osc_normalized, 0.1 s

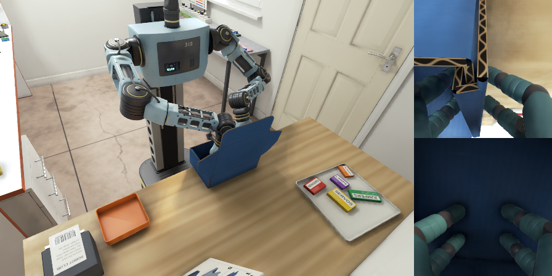R 492 -19 797, 1 0 -100, -9 100 0, 37, tips 18 -26 130, 19 27 131, -19 27 131, -19 -29 131. L 491 134 824, 52 0 -85, 1 100 1, 18, tips 19 6 129, 19 -28 130, -19 -28 130, -19 5 130. Base. Camera 982 -432 1513, -62 43 -66, 53 85 5

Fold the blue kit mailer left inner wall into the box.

[0.000, -0.002, 0.000, 0.000, 0.000, 0.000, 0.16, 0.000, 0.000, 0.000, 0.000, 0.000, 0.000, 0.000, 0.000, 0.000, 0.000, 0.000, 0.000, -0.004, -0.002, -0.006, 0.000, -0.069, 0.000, 0.53, 0.000, 0.000, 0.000, 0.000, 0.015, -0.003, 0.000, 0.014, 0.001, 0.000, 0.000, 0.000, 0.000, 0.000, 0.000]
